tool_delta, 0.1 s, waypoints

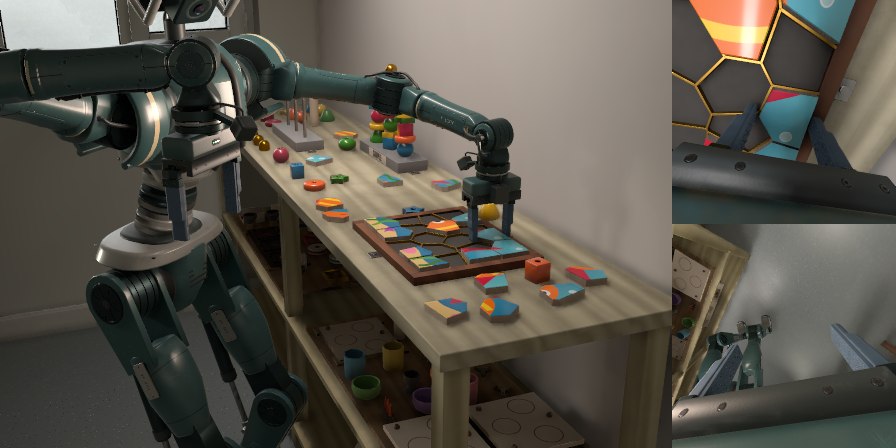R -184 337 998, 0 100 0, -44 0 -90, 110. L 302 566 1520, 0 100 1, 95 0 32, 65. Base. Camera 597, -1 33 94, 100 3 0

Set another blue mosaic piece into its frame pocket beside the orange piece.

R500500500 L503501480500500500500 B500500500
